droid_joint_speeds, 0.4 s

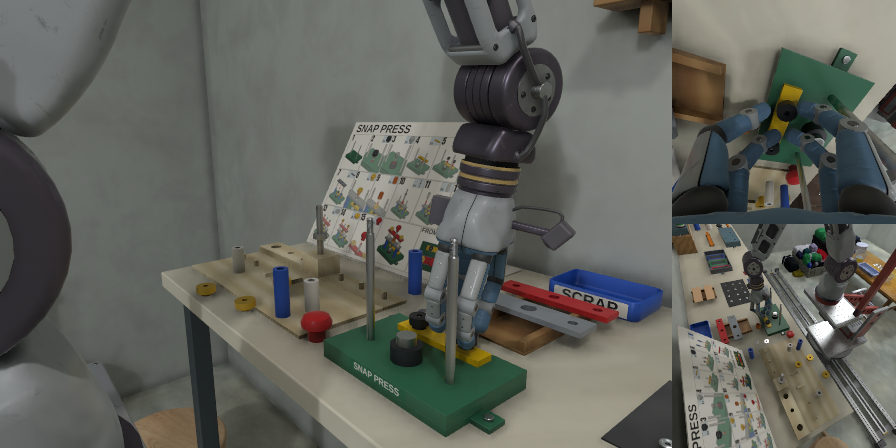R joints 3 25 122 9 39 149, 722 3 876, -10 11 -99, -94 -34 6, 29, tips 18 -22 146, 18 23 146, -18 9 147, -18 -11 147. Torso joints 374. Camera 325 -316 1104, 57 79 -22, 81 -59 -2

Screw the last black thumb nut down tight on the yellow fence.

[-0.08, 0.07, -0.13, -0.31, 0.22, -1.64, 0.73, 0.000, 0.004, 0.000, 0.000, -0.002, 0.000, 0.000, 0.019, -0.001, 0.000, -0.015, -0.001, 0.000]
